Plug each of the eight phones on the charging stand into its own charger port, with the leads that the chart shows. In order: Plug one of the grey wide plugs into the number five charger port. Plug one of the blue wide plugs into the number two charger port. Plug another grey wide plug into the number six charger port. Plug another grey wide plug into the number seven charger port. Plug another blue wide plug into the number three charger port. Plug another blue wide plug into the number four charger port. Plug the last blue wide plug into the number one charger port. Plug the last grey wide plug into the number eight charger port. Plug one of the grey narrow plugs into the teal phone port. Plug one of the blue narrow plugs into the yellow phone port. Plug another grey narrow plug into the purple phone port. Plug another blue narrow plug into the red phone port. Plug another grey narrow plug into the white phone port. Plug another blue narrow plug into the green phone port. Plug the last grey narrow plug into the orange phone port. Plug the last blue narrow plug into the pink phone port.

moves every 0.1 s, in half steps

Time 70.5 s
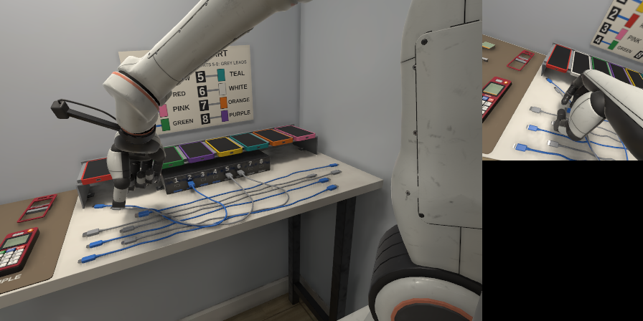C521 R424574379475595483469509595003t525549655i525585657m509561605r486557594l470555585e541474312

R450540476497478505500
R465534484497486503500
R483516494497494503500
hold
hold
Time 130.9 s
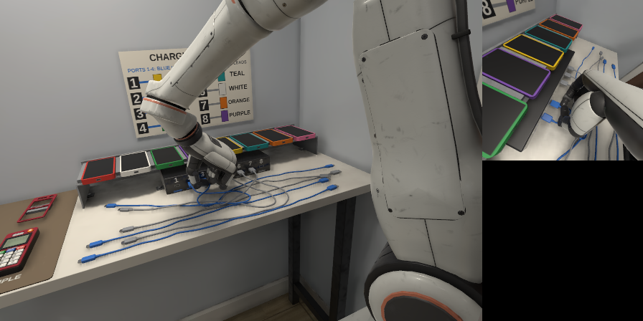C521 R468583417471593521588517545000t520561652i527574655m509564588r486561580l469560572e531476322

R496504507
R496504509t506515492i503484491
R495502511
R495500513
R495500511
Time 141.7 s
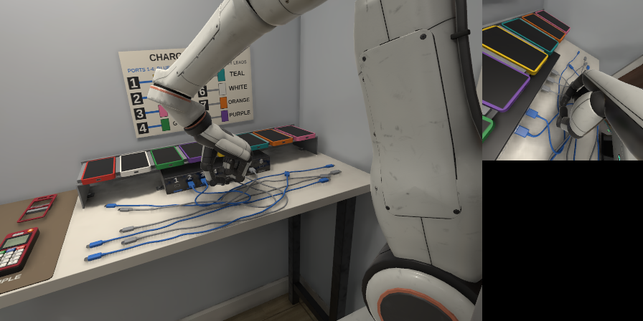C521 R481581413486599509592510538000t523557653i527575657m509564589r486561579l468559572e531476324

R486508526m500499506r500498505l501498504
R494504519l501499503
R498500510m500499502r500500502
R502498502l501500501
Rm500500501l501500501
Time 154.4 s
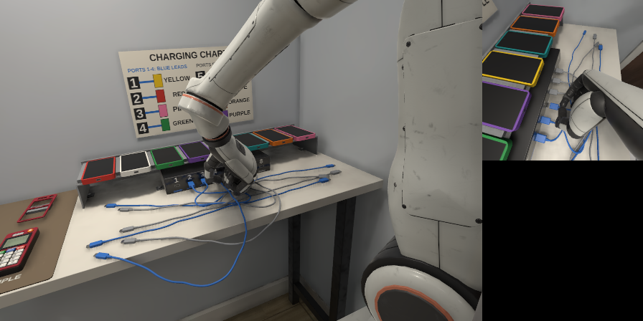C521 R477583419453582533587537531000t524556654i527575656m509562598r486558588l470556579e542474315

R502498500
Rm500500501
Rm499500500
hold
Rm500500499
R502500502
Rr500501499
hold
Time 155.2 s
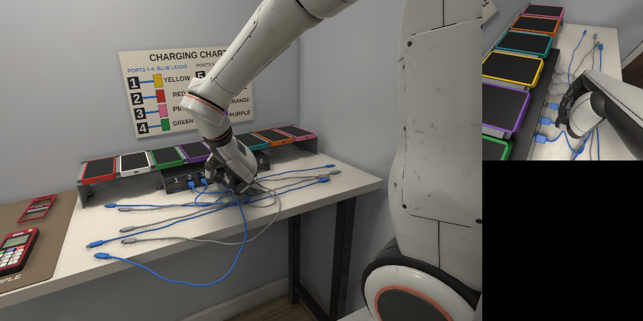C521 R478583419453582533587538531000t524556654i527575656m509562598r486559587l470556579e542474315

hold
R500500502m500500501r500500501
R497500505l500500501
R497500505m500500502
R499500506r499499501
R498498508
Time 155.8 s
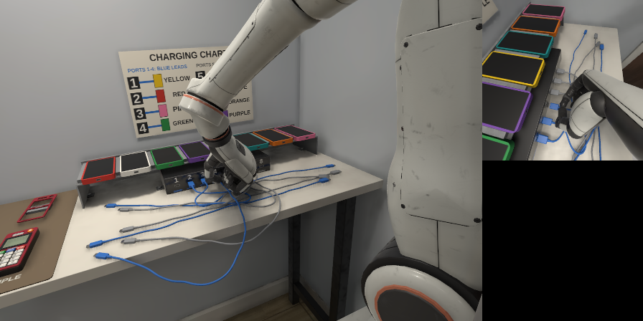C521 R477583420453582533587538531000t524556654i527575656m509562599r486558588l470556580e541474315

R498498508
R496498507
R497498505
hold
hold
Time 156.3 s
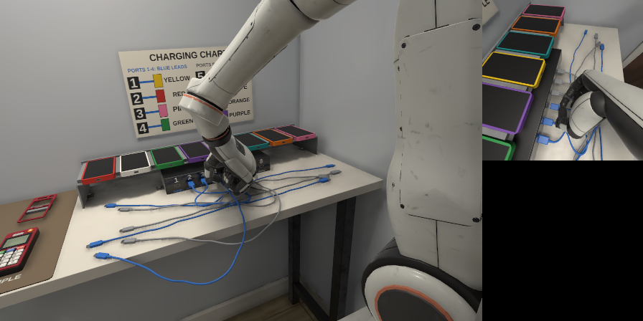C521 R477583421453582533587538530000t524556654i527575656m509562600r485558588l469556580e541474316

R496498507499498504500
R496498509498498508500
R493498511500498502500
R491498512503498495500
R491498512500498498500
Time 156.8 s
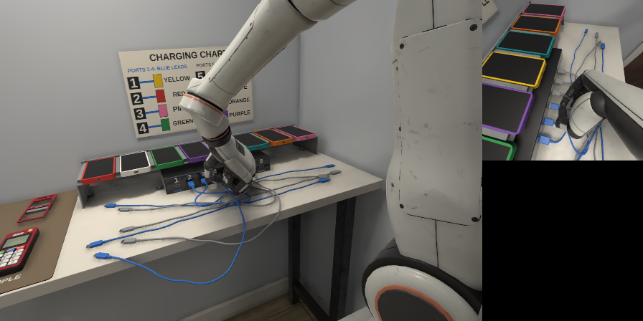C521 R477583421453581533587538530000t524556654i526576656m509562600r485558588l469556580e540474316

R491496514498498508500
hold
R492494517
hold
hold
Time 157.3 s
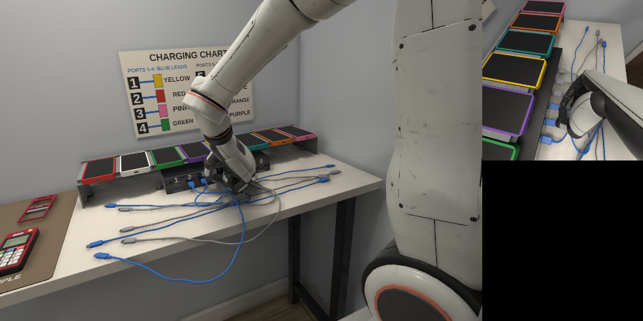C521 R476583422450580533586542529000t524556654i526576656m509562600r485558588l469556580e540474317

hold
R492498510500500500500
R492496510500506500500
R492496508500510500500
R492498508502510500500
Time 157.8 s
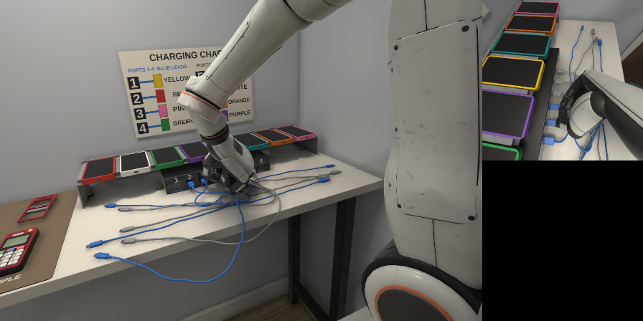C521 R476583422453580536588542522000t523556654i526576656m509562600r485558588l469556580e539474317

hold
R493498511500500500500
hold
hold
R499498506l501500501
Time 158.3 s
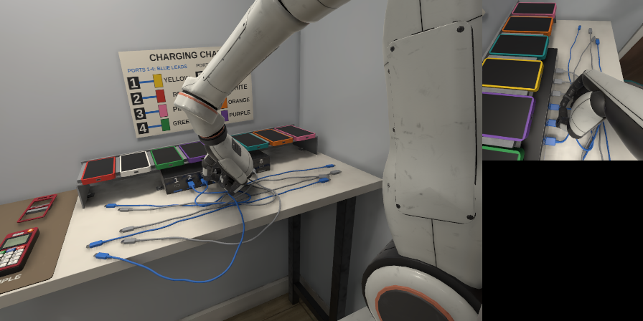C521 R476583422454580538589542520000t523556654i526576656m509562600r485558589l469556580e538474318

R502498502t501500499i500499499m500500502r500500502
R500500500t501496500i499504500m500500503r500500503l500500502
R500498500t501493500i499508500m500500503r500500503l500500503
R502486498t501493501i499508501m499500503r500500503
R506470493t500496501i499507501m499500503l501500502
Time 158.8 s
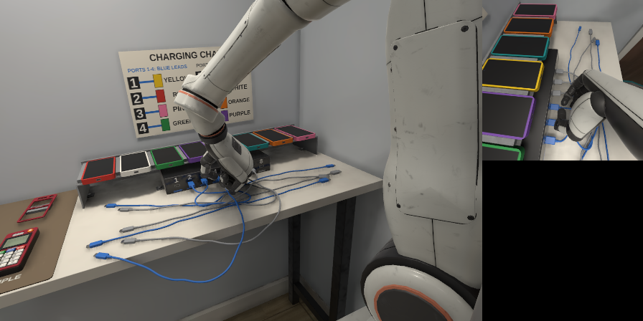C521 R476581422453580537588542521002t525549654i526583656m509562604r486558593l469556584e539474317

R510452484i499505501l501499501
R518440473500502500500m500500501
R535444471498514498500i500499500
R550458476495526493500r500500501
R556476488494532492500
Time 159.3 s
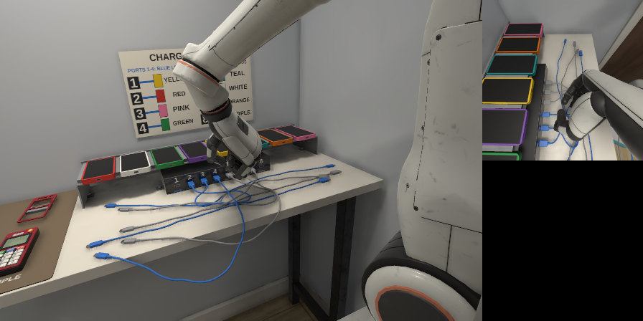C521 R485568416460582542591540509004t524549655i525585657m509562605r486557594l470555584e546473310

R555490494494534492500
R556498498494536490500
R555500500494538490500
R553502502494536490500
R553500502494536490500
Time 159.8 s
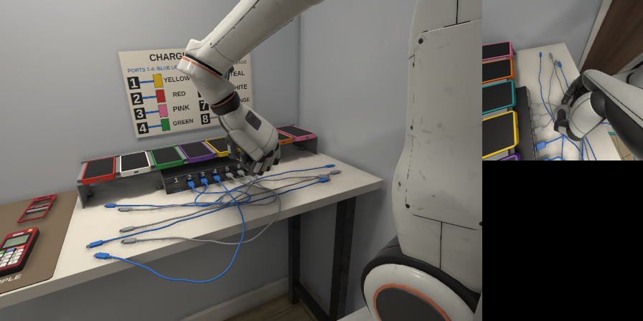C521 R500567416481586547592532477004t524549655i525585657m509562605r486557594l470555584e544473312

R555500500494536492500
R557500501492536492500
R555500502492536492500
R555500502492538492500
R555502502491536494500
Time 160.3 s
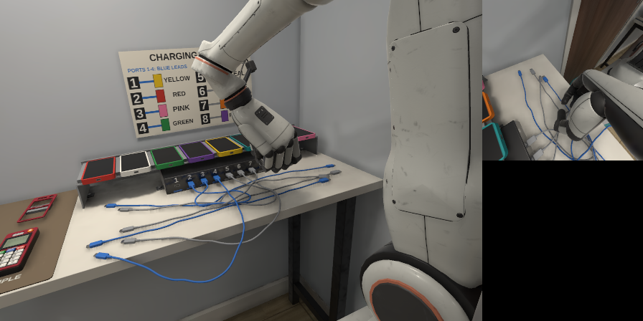C521 R516567416502590543581524446004t524549655i525585657m509562605r486557594l470555584e541474319

R556502504491536494500
R558504505491536494500
R558508507491536496500
R559514509491536496500
R559520511491534496500
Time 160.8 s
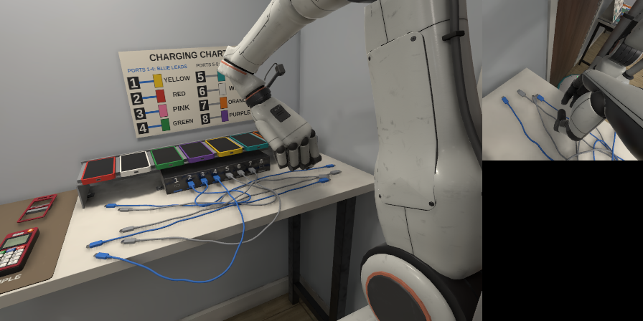C521 R531569417516593533561517423004t524549655i525585657m509562605r486557594l470555584e538476329

R559534513491532496500
R556542517492528498500
R544540516494522499500
R528532510496514499500
R514518503
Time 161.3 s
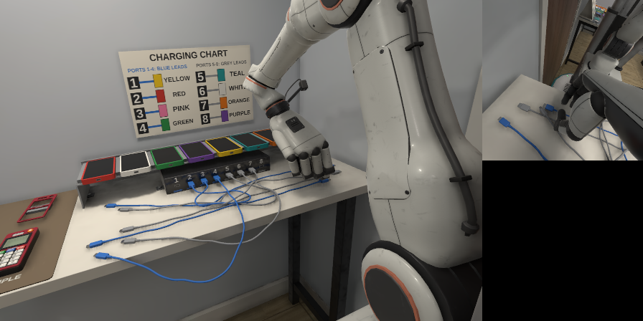C521 R544580420524595521541510409004t524549655i525585657m509562605r486557594l470555584e538481342

hold
R500498498
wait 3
R500498498
hold
R500498498
hold
hold
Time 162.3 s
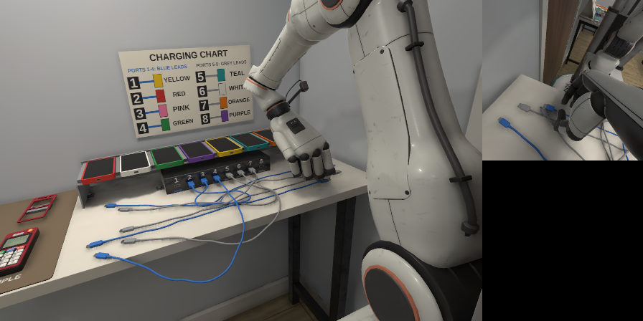C521 R544580420524595522541510410004t524549655i525585657m509562605r486557594l470555584e538481342

R505522503
R511544507500498500500
R511542507
R507528504
R504512501
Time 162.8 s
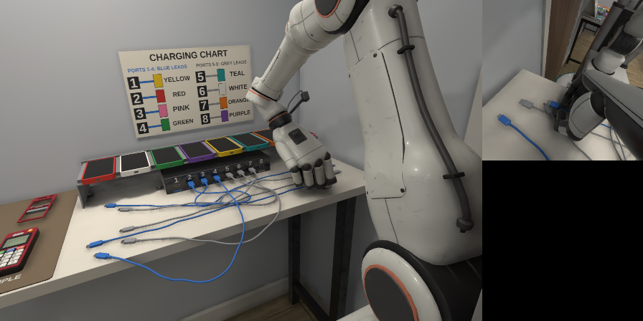C521 R546587421524595521542510410003t524549655i526584655m509562605r486557594l470555584e538482345

R504510501t500503500i500499502
Rt500505500i500498502
Ri500498502
Rt500503500i500498502
Rt500503500i500498502
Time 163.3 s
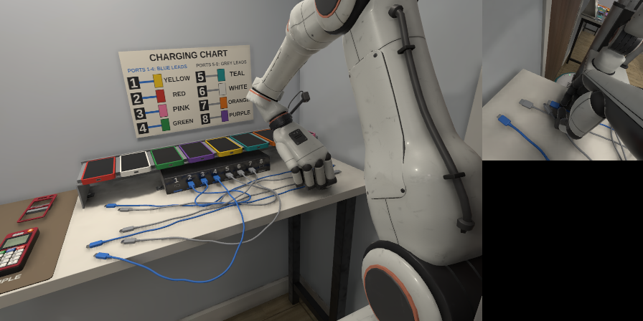C521 R546588421524595521542510410000t525553654i526580655m509562605r486557594l470555584e538482345

Ri500498502
Rt500503500i500498502
Rt499503501i499498502
Ri499498502
Rt499503501i499501502
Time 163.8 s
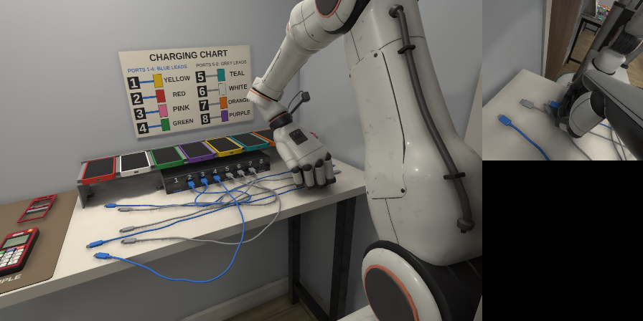C521 R546587421524595522542510410000t525557654i526576656m509562605r486557594l470555584e538482345

Rt500503498i500498499m500500499r500500498l500501499
Rm500500497r500500497l500501498
R502508498r500500497l500501497
R502500500t500504499i500497500m500500497r500500497
R500494500
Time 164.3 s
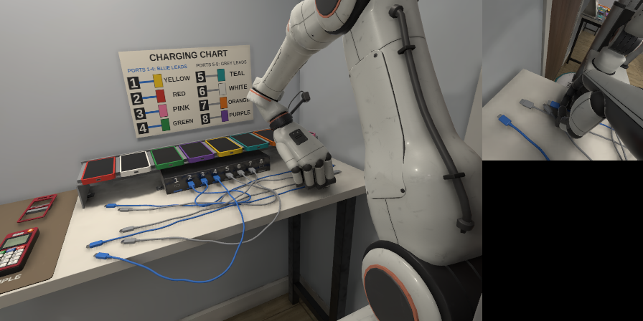C521 R546587421524595522542510410000t525557654i527576655m509562602r486557590l469556582e538482345

R500486500t501505498i501496499m500500497r500501497l501500498
R502478498t501506497i501495498m500500497
R502472498i501494497m500500496r500501497l501501497
R500470498t501507497m500500496r500501496l500501497
R500480498t501508496i501493496m500500496r500501496l500501497
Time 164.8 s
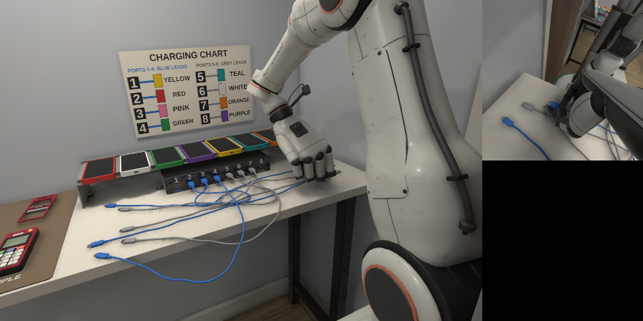C521 R546582421524595522542510410000t524557655i526576656m509562597r486559586l470557578e539481343

Rm500500496r500501496l500501497
Rt501509496m500500496r500501496l500501497
Rm500501496l500501497
R498496500500498500500r499501497
R488486506500486500500i501492496m500502498r499502498
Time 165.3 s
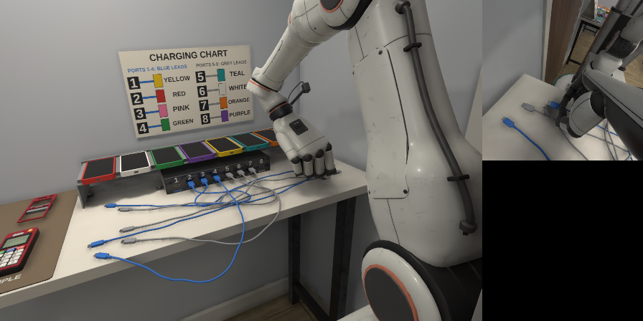C521 R546581421524595522542510410000t524558655i526576656m509563591r486560581l469559573e539481343

R477476511500472502500
R470470514500466502500t502510495i502491495
R470468516500464502500t502512494i502489494l501500499
R468468515500462502500t502513493i503487493
R468468515502464502500t502514492
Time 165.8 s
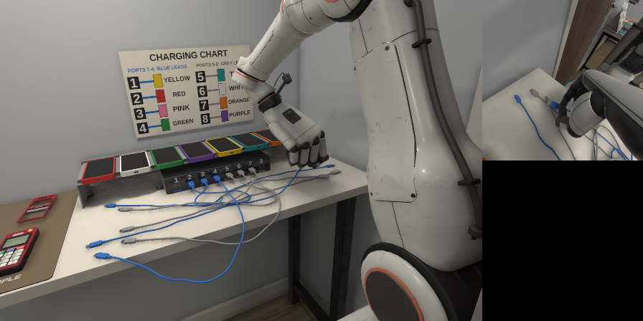C521 R538574426514595527568510428000t525558655i527576657m509564589r485561579l469559572e537479337

R466470513499464504500t502515492i502486492l500500501
R465472511499464504500t502516491i500485490m500499501r500500501
R459472507500462502500i501484490
R458476503500464502500l501500500
R451478497500464502500t503517490i501483489m500500499r500500499
